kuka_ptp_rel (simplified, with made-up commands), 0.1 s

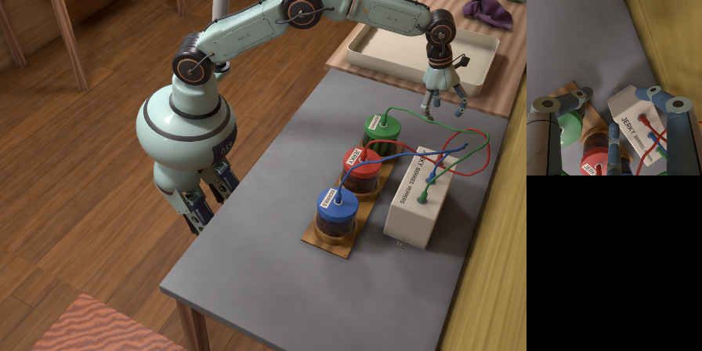R joints -18 43 51 -7 64 78, 670 194 209, 26 1 -97, 51 -85 12, 70, tips 0 -43 147, 37 21 146, -37 22 147. Torso joints 277. Base. Camera 775 -1044 1106, -34 61 -71, 88 48 0

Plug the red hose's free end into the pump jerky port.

PTP_REL {A1 -1.77, A2 -0.68, A3 -0.41, A4 -0.65, A5 1.31, A6 1.76}
GRIP(70.5)
